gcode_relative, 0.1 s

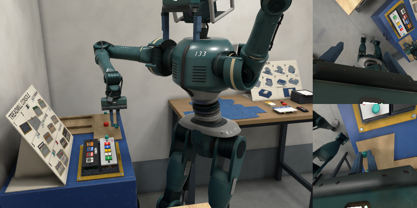R 319 -259 974, 0 0 -100, 82 -58 0, 14. L 379 172 1386, 0 0 -100, 0 -100 0, 110. Base. Camera 1128 798 1472, -68 -67 -30, -70 72 -2

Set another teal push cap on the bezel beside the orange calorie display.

T1 G91 G1 X21.1 Y1.6 Z1.1 A0.0 B0.0 C0.0 S0.0
